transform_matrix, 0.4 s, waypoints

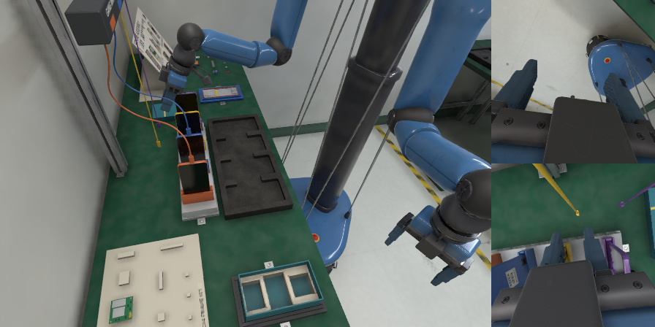R 540 -294 210, 44 -16 -88, -42 -91 -5, 29. L 345 460 182, 0 0 -100, 0 -100 0, 94. Base. Camera 779 426 713, -42 -53 -73, -80 60 3
right matrix: 0.792 -0.420 0.443 0.540 -0.392 -0.906 -0.158 -0.294 0.468 -0.048 -0.883 0.210; gripper: 0.029
left matrix: 1.000 0.001 0.002 0.345 0.001 -1.000 0.000 0.460 0.002 0.000 -1.000 0.182; gripper: 0.094
base: 0.000 0.000 0.000

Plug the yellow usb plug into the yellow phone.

right matrix: 0.791 -0.421 0.444 0.586 -0.391 -0.906 -0.162 -0.315 0.471 -0.045 -0.881 0.160
